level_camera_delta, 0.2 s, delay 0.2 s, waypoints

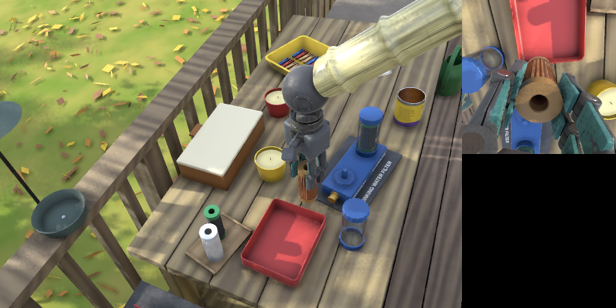R 74 689 591, 1 100 1, -62 0 79, 39. Base. Camera 889, -10 71 69, 99 14 0

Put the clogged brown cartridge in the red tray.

R439551446500476501491 B500500500
